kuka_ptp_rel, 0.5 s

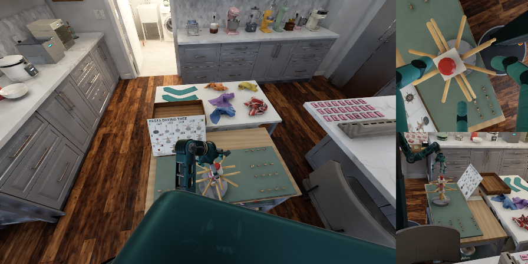R joints 76 17 109 -43 -92 -155, 60 -414 347, -32 0 -95, 50 85 -17, 98, tips 0 -58 153, 49 29 153, -50 29 153. Torso joints 842. Base. Head -75 50. Camera 50 -75 1003, 16 -62 -77, -97 -25 0

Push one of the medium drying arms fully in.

PTP_REL {A1 -12.19, A2 8.86, A3 -31.23, A4 -12.37, A5 12.16, A6 13.04}
GRIP(98.5)
